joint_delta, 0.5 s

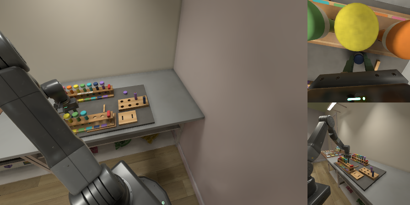R joints 2 46 83 0 51 17, 581 -81 34, -1 0 -100, 32 95 0, 29. Torso joints 431. Base. Camera -113 -60 654, 48 -51 -71, -73 -68 0

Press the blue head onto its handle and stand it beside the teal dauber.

R539439512500550441490 B500500500
